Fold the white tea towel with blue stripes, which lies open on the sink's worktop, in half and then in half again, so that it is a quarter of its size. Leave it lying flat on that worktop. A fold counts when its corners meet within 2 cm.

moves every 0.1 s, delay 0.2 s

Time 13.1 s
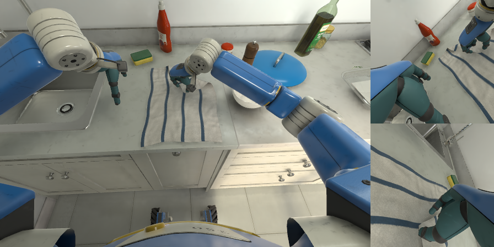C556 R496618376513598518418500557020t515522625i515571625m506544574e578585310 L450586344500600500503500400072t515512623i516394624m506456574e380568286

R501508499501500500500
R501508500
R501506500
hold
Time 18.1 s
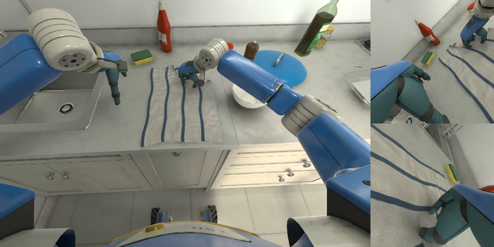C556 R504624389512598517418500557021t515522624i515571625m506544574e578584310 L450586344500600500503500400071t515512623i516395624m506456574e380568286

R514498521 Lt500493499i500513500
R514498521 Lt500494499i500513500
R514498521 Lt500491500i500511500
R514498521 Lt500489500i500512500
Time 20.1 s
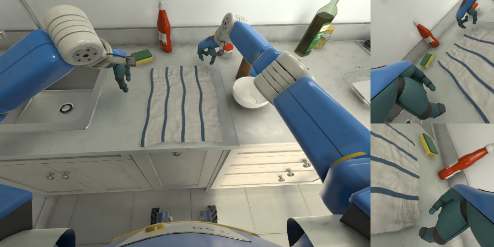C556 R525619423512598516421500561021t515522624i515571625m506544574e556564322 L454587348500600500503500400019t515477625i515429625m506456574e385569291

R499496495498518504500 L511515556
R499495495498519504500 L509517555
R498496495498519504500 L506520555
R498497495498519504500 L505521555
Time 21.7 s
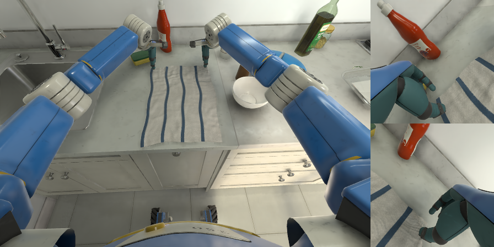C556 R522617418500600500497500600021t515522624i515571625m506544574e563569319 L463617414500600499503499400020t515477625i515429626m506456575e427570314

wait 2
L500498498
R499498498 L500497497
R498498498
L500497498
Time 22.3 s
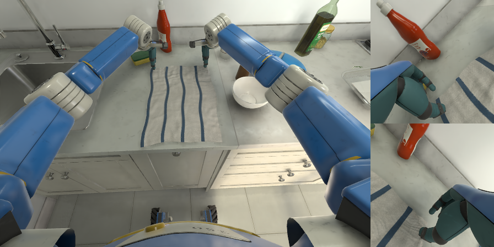C556 R522617418501600500497500600021t515522624i515571625m506544574e563569319 L463617415500600500503500400020t515477625i515429626m506456575e427570314

hold
hold
hold
R501501498 L500501498500501500500
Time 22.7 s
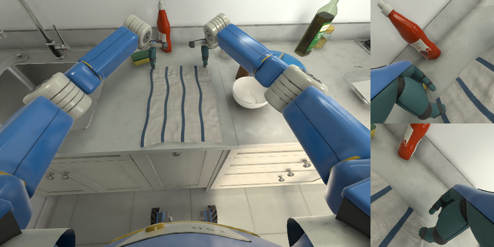C556 R522617418501600500497500600021t515522624i515571625m506544574e563569319 L463617414500600500503500400020t515477625i515429626m506456575e427570314

R501507497500500501500 L500507498
R501512497 L500513498
R500515498 L501516498
R500513498 L501514498
R501509498 L500509498
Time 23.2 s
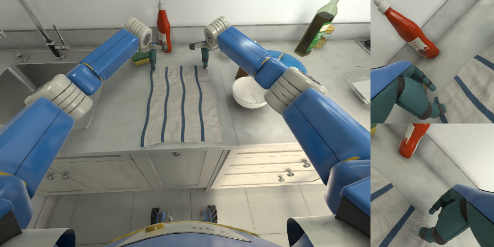C556 R522620418500600500497500600021t515522624i515571625m506544574e563571319 L463620414500600500503500400020t515477625i515429626m506456575e427572314

R501504498 L500505498
R500503498 L500503498
L500505498
R500504499t500500501 Lt500501500
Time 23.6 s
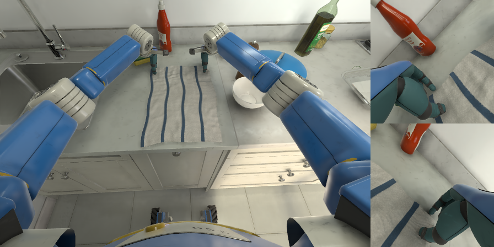C556 R522624418500600500497500600020t515522624i515571625m506544574e562573319 L464624414500600500502500400019t515477625i515429626m506456575e428574314

L500505499500500500500
hold
hold
R501505500 Lt501502500
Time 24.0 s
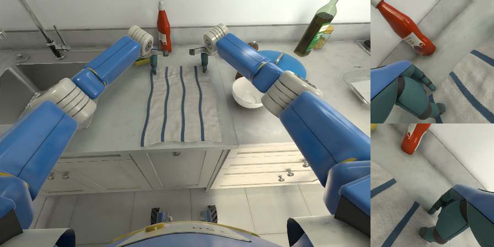C555 R522624418500600500497500600020t515523624i515572625m506544574e562573319 L464624415500600500503500400019t515477624i515428626m506456575e428574314

hold
Rt500498500 Lt501503500
hold
Rt500504500i500496500 Lt501497500i500506499
Ri500495500 Li500506500
Lt500496500
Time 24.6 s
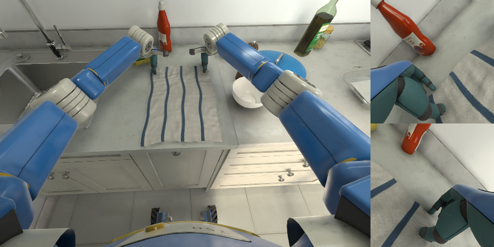C555 R522624418500600500497500600020t515523624i515571625m506544574e561573320 L464624415500600501502501400020t515477624i515429625m506456575e428574315

Rt500505500i500495500 Lt500496500i500504500
Rt500505500i500495500 Lt500497500i500506500
R501505500i500495500 Lt500497500
Rt501505500i501494500 Lt500502501i501507500
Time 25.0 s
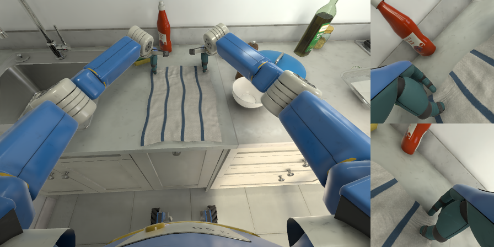C555 R522624418500600500497500600014t515526624i515567626m506544574e561573320 L464624415500600501502501400014t515474624i515433626m506456574e428574315

Rt501505500i501493500 Lt500502500i501508499
Rt501505500i501493500 Li501509499
Rt500505500i501491499 Li501508499
Rt500505500i501490499 Li501507499
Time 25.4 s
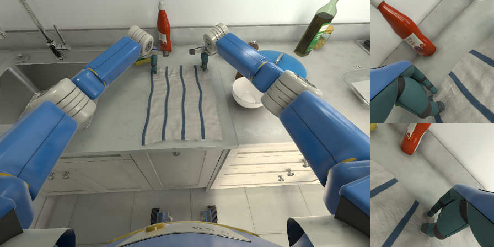C555 R522624418499600501497499600007t515532625i515563627m506544574e562573319 L464624415500600501502501400011t515473624i515438626m506456574e428574314

Rt500505500i501490499 Li501508499
Rt500505500i501491499 Li501507499
Rt500505500i502490498 Li501507499
Rt500505500i501492498 Li501507499
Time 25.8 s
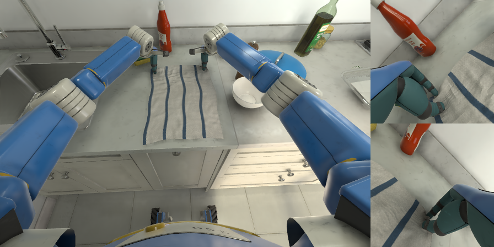C555 R522624418499600501497499600000t515537625i516557627m506544574e562573319 L464624415500600501502501400010t515474624i516442626m506456574e428574314

Rt500504499 Li501506499
Rt501511496i502486495m500500498 Li501507498
Rt502516493i504481492m500500497 Lt500497500i501505499
Rt502518493i504480492m500500497 Lt501491499i502508497m500500498
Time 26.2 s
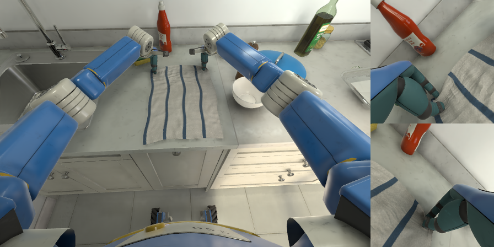C555 R522624418499600500497500600000t515539625i516554626m506544574e562573320 L464624415500600501502501400006t515474624i517449626m506456574e428574314

Rm500500497 Lt501486497i502512495m500500497
Rm500500497 Lt501483496i502514494m500500497
R501500500m500500497 L499499501t501483496m500500497
R501494499m500500497 L499493501m500500497
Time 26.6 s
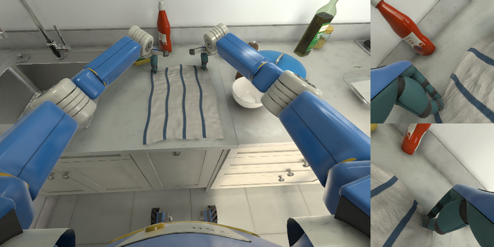C555 R522624418500600500497500600000t515539625i516553626m506544570e562573320 L464624415500600500502500400000t515470624i518457623m506456572e428574315

R501485500m500500497 L500484500i502512494m500500497
R500476499m500500497 L501475499t502484495m500500497
R500470497m500500497 L500471497t502484495m500500497
R500471496 L500472497m500500497
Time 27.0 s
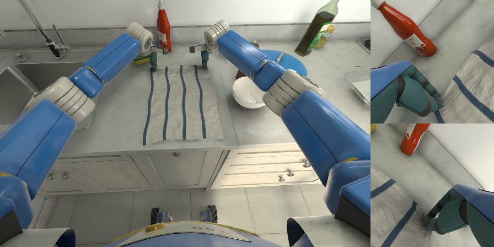C556 R522621417500600500497500600000t515539625i516553626m506544566e563572318 L464621414500600500502500400000t515468624i518455624m506456569e428573313

R500481498m500501498 L500481498m500500497
Lm500500497
Lm500499498
R500499499 Lm500499498
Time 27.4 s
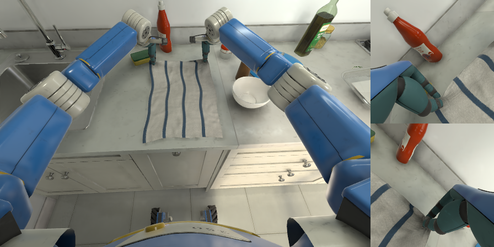C556 R522612418500600500497500600000t515539625i516553626m506544563e564569320 L464613414500600500502500400000t515468624i518454624m506456565e426570315

hold
hold
L500498498
hold
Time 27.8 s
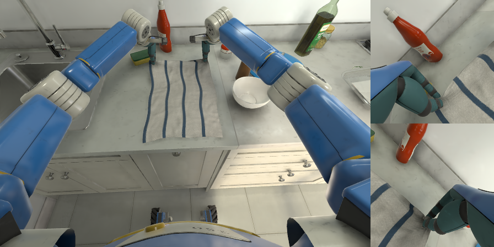C556 R522613417500600500497500600000t515539625i516553626m506545563e564568319 L464613414500600500503500400000t515468624i518454624m506455563e426569314

hold
R501491489 L500491489
R502482477 L501482478
R503475464 L502475465
R503474455 L503474457
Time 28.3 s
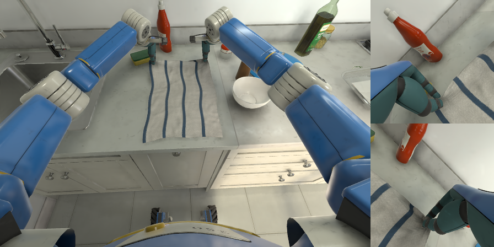C556 R522612416500600500497500600000t515539625i516553626m506545563e565569319 L464612413500600500502500400000t515468624i518454624m506455563e425570314

R503477449e537505487 L503478451e469504486
R503482446e535504486 L503482448
R503488444499499500500 L503487447
R503492444 L504492446499499500500
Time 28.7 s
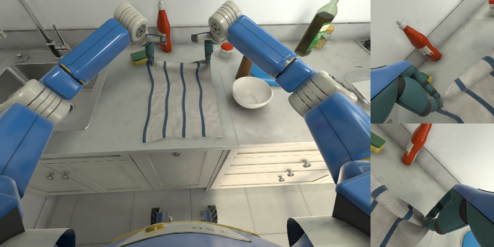C556 R523603401500600501497499600000t515539625i516553626m506545563e579571315 L464603398500600501503501400000t515468624i518454624m506455563e413572309

R503495443 L504495445
R503498443 L504499445
R503503443 L504503445
R503507444 L504507446e485510484
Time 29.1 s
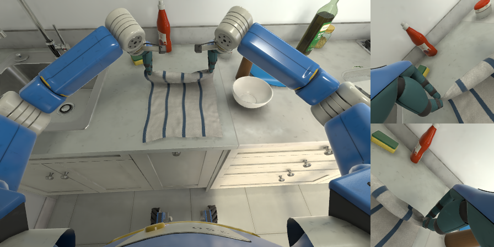C556 R524599380500600501496499600000t515539625i516553626m506545563e592574308 L466599378500600501503501400000t515468624i518454624m506455563e403575303

R503511445 L504511447e486511483
R503514446 L503515448499499500500e488512483
R503519448499499500500 L503519450
R503522452e515512479 L503522454
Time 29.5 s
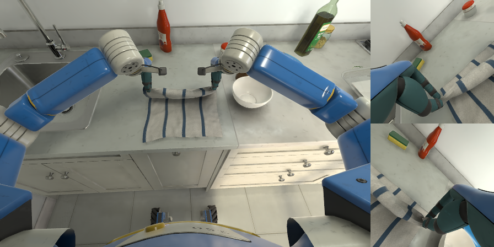C556 R525602358500600501496499600000t515539625i516553626m506545563e600578301 L467602357500600501503501400000t515468624i518454624m506455563e396579296

R502524458 L503524460
R502524464500500500500 L503525466
R501523472 L502523473
R501520478 L501521478
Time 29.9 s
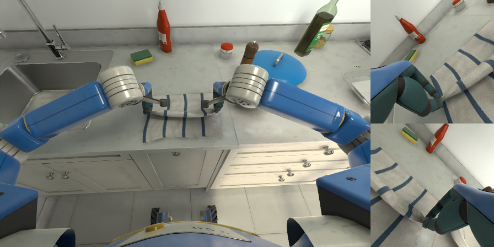C555 R526611340500600500495500600000t515539625i516553626m506545563e606583292 L468611340500600501504501400000t515468624i518454624m506455563e392586289

R500517484 L500517484
R500513488 L500513489
R500508493 L500507494
hold
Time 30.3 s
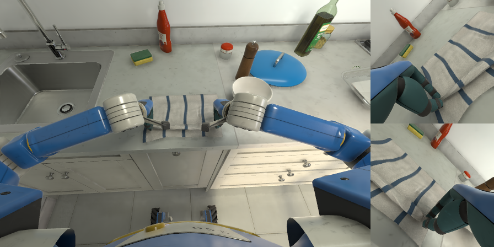C555 R527619331500600500495500600000t515539625i516553626m506545563e608588286 L468620331500600500504500400000t515468624i518454624m506455563e391591284

hold
hold
hold
hold
R500499500 L500499500
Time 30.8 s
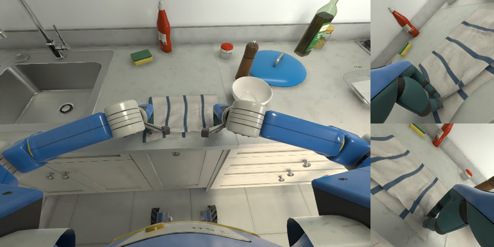C555 R527622329500600500495500600000t515539625i516553626m506545563e608589285 L468622329500600500504500400000t515468624i518454624m506455563e390592282

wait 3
R499498497 L499499499
R498498495 L498499498
R498499494 L497499498
R498499494
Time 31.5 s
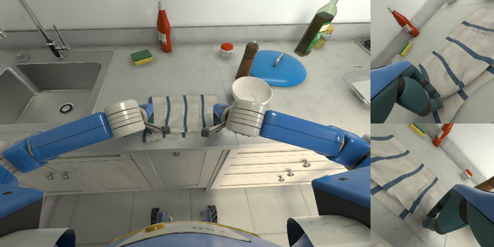C555 R527622329500600500495500600000t515539625i516553626m506545563e608589285 L468622330500600500504500400000t515468624i518454624m506455563e390592282

L498498499
hold
hold
hold
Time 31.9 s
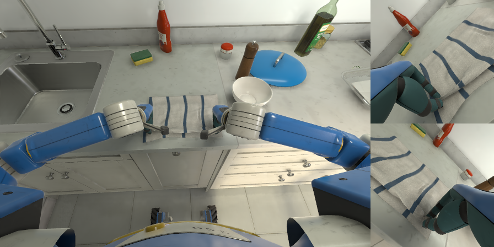C555 R526622328500600500495500600000t515539625i516553626m506545563e608590285 L468622329500600500504500400000t515468624i518454624m506455563e390591282

R500498499499500500500t501515495i503484494 L500499497499500500500t502486496i502511495m500500501
R500498499498500500500t501502498i501497498m500499505 L500498496498500500500t501496499i500497500m500501505
R500498501496500500500t500488500i499513500m500500506 L500498498496500500500t501506500i498480502m500502508
R500499503495500500500t499484500i497522501m500498508 L500498502495500500500t500510500i497475502m500500506
R500499505494500500500t499483500i498519499m500500507 L500499505494500500500t500512501i497477501m500500506
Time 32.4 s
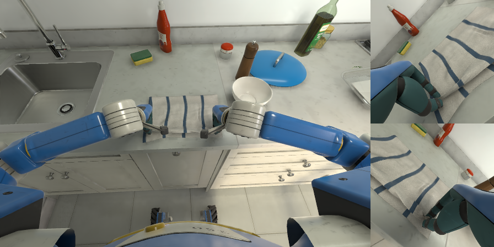C555 R526622327500600498495502600000t516538624i517553626m506544566e608590285 L467622329500600498504498400000t515467624i518452624m506456566e390591282

R500500506493500499500t499491500i499509499 L500500506493500500500t500507501i499489500m500500502
R500500504492500499500t500497500i500501499m500500502 L500500504492500500500t500502500i500497499m500500502
R500500501493500500500m500500501 L500500501493500499500m500500502
R500499495494500500500 L501499494494500499500
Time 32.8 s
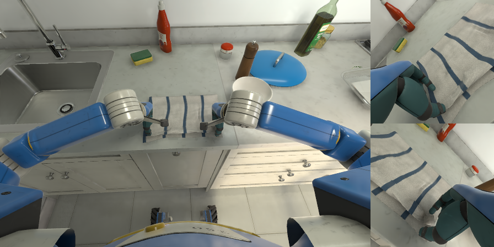C555 R526622329500599489495511599021t515522624i515572625m506544573e606589287 L467622330500599489504489401021t515478625i515428626m506457572e391591284

R500498488495500500500 L501499487495500500500
R500497482e502498500 L501497482
R501497480498500500500 L500496481498500500500e497499498
R501495479 L500495479
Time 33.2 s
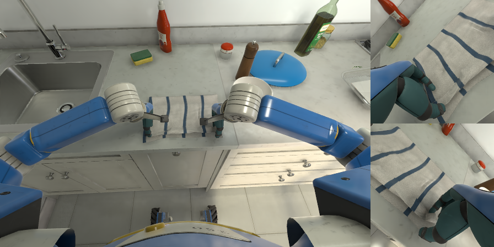C556 R526622327500598481496519598021t515522625i515572625m506543574e606589288 L468622327500598481504481402020t515477624i515428625m506457574e392591285

R501493480 L500493479
R504492486 L499492480
R508492493 L496492482
R512496498 L494496487
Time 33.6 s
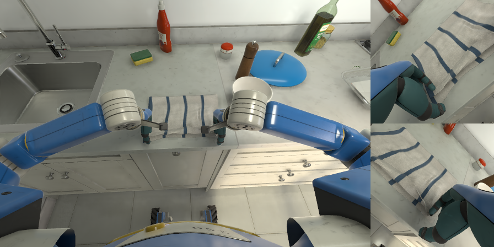C555 R526620319500598480495520598021t515522625i515572625m506543574e607588287 L468620320501598480504480402020t515477624i515428625m506457574e391591284

R513500499 L493500491
R509504497 L495504493
R504506495 L498507493
R500507495 L500507495
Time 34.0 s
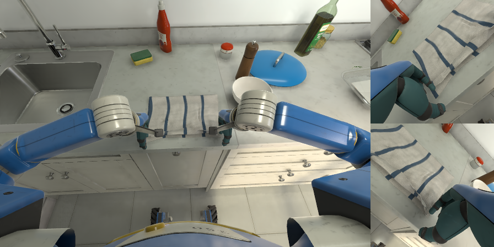C555 R531619318500598480495520598021t515522625i515572625m506543574e611586284 L465619315501598480504480402020t515477624i515428625m506457574e388591281

R500506497 L500506497
R500504499 L500504498
R500501499 L500501499
R500493499 L500493499
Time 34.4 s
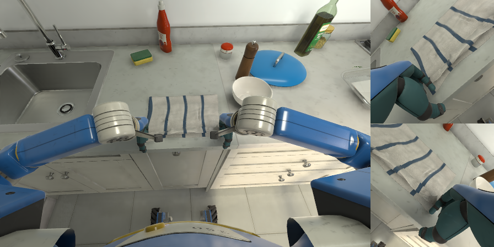C555 R531622317500598480495520598021t515522625i515572625m506543574e612587282 L465622314500598480504480402020t515477624i515428625m506457574e388592279

R499485501500499500500 L500485499
R497483514501495500500 L500483501501505500500
R493486527501490501500 L500486504501510499500
R486488537502486501500 L499488507502515498500
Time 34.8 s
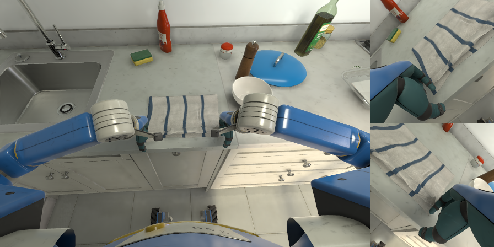C555 R531619318500598480494520598021t515522625i515572625m506543574e612587283 L465619314500598480504480402020t515477624i515428625m506457574e388591280

R480489539502483502500 L499489507502518498500
R474490536502481502500 L500490506502520498500
R472491531502480502500 L500492505502520498500
R471493526503480502500 L500493504502520498500
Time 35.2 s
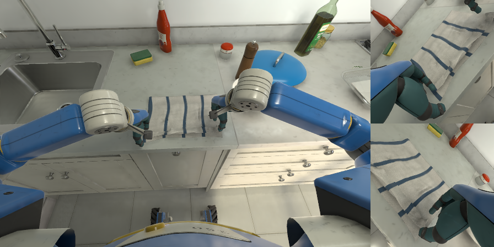C555 R525615332502598482475518595021t515522625i515572625m506543574e608583290 L465615316498598483483483403020t515477624i515428625m506457574e384587279

R470494523503480503500 L500494503502520498500
R469495521502480503500 L500495502502520498500
R468496520502480502500 L500496503502520498500
R468497518503481502500 L500497503502519498500
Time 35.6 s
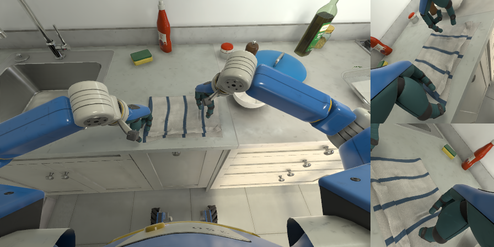C555 R514613343504599486450514585021t515522625i515572625m506543574e601582298 L465613319496599486457486411020t515477624i515428625m506457574e380582277

R467497517503481503500 L500498502502520497500
R467498515502481503500 L500498502502520497500
R468498515502481502500 L500498502502520498500
R467499514502480502500 L501499502502520498500
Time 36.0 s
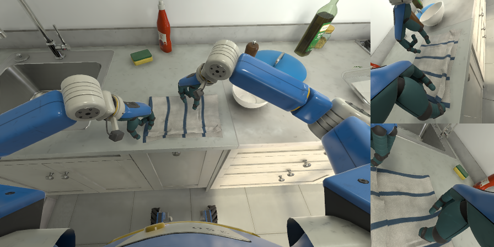C556 R501612351504599490429510569021t515522625i515572625m506543574e592581305 L465612320496599490434490425020t515477624i515428625m506457574e377579274

R468500513503480502500 L501500501502520498500
R468500512503480503500 L501501501502520498500
R468500511502481503500 L500501501502520498500
R469501511502481502500 L501501501502520498500
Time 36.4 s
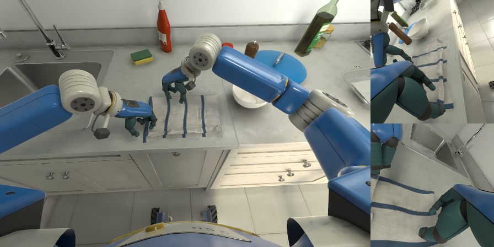C556 R488613357504600493413507548021t515522625i515572625m506543574e581580311 L466613321497600493416493446020t515477624i515428625m506457574e376577273

R469503510502481502500 L501502501502520498500
R471503510503481502500 L501504501502519498500
R474504508502482502500 L501504501502518498500
R479504507502484502500 L501504500502516499500
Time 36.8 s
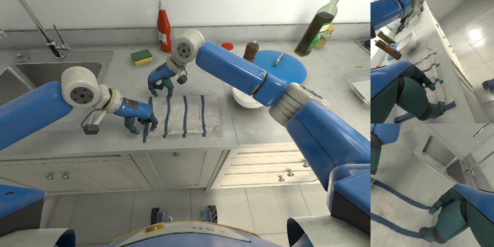C556 R476614361503600496403504524021t515522625i515572625m506543574e568579316 L466614322498600497405497470020t515477624i515428625m506457574e376577273

R483504506502486502500 L501504500502514499500
R488504505502489502500 L501505500502512499500
R492504503501492501500 L501505500501509499500
R496502501501495501500 L501503499500505500500
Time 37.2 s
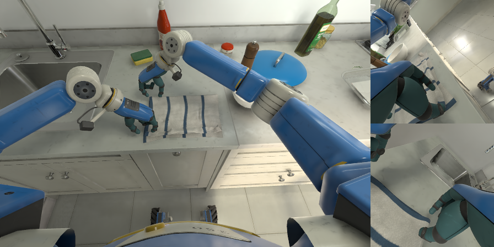C556 R467616365501600499400501503021t515522625i515572625m506543574e557577317 L466616323500600500400500490020t515477624i515428625m506457574e377578274

L501500499500502500500
hold
R502499498
hold
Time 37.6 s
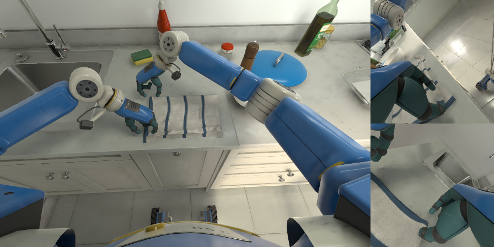C556 R466617366500600500400500497021t515522625i515572625m506543574e553577318 L466617323500600500400500497020t515477624i515428625m506457574e378579275

hold
hold
R502498499 L501499498
hold
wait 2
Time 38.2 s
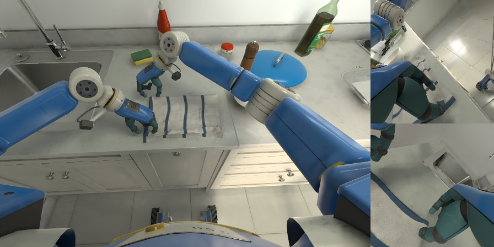C556 R466617366500600500400500497021t515522625i515572625m506543574e553577318 L466617323500600500400500497020t515477624i515428625m506457574e378579275

R511497499 L502499501
R523496499 L502499502500499501500
R538494497500501500500 L503498505500498501500
R547493495 L505498507500497500500
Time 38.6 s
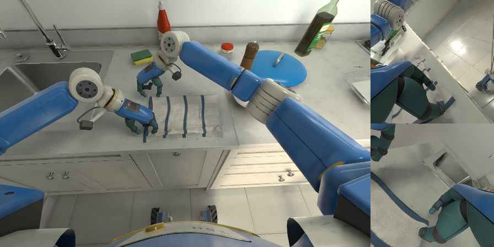C556 R467617365500600500400500497021t515522625i515572625m506543574e554577318 L466618323500600500400500497020t515477624i515428625m506457574e378579275

R553494491500501500500e547503491 L506499510500496500500
R555496487499501500500 L507499512500495500500
R554498482499502500500 L507500513501494500500
R553501477 L508501513501493500500
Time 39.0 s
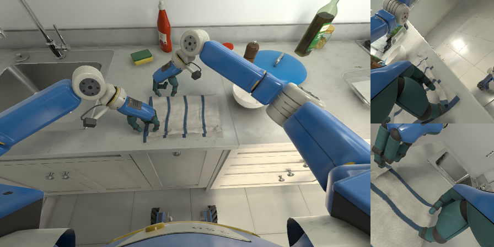C556 R483615364500600501400500498021t515522625i515572625m506543574e569579315 L467618326500600500400500493020t515477624i515428625m506457574e379580277

R549503472500502500500 L508502512500493500500
R545505469500502500500 L508503511500492500500
R537507467500502499500 L508504509500492500500
R530509467499502499500 L507505506501492500500
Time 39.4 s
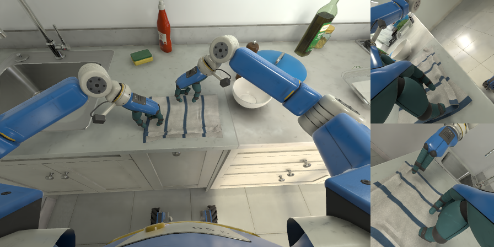C556 R503616356500600500400500501021t515522625i515572625m506543574e589582306 L469618331500600500401500485020t515477624i515428625m506457574e382581280

R521510469499502500500 L505506503501492500500
R514509473499502500500 L503506500500493500500e501501500
R508508478500502500500 L503505497500494500500
R505507483 L502504496500495500500
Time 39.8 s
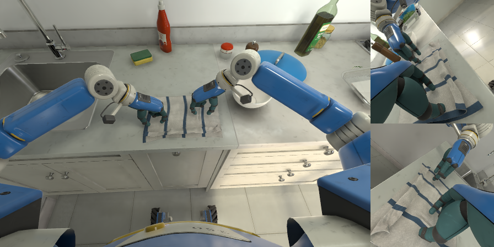C556 R515619345500600500400500503021t515522625i515572625m506543574e602584295 L472620334500600500403500475020t515477624i515428625m506457574e383583281

R503505486 L501503493
R502502488 L500501491
R501499490 L500499490
R501498491 L500498490
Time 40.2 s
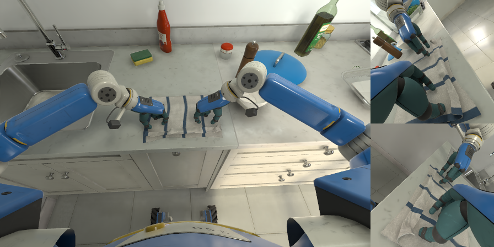C556 R518623336500600500400500505021t515522625i515572625m506543574e607586289 L473623333500600500405500468020t515477624i515428625m506457574e383584280

R501496491 L501497490500502501500
R501495490500498500500 L501497490500504501500
R501495489500497500500 L501496489500506500500
R501495488500497500500 L501496488500507500500
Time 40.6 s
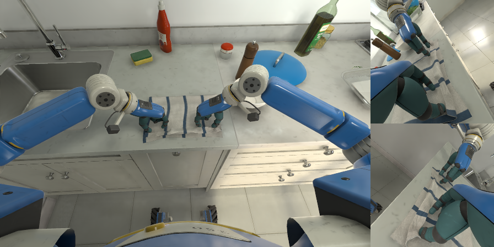C555 R518623333500600500400500505021t515522625i515572625m506543574e609586288 L473623330500600500405500468020t515477624i515428625m506457574e382584279

R501496487500497500500 L501497487500509500500
R501497487500496500500 L501498487500510500500
R502501487500496500500 L501500488500510500500t500495500i500504500m500500499
R502503488500496500500 L501502488500510500500t501491499i501508499m500500497
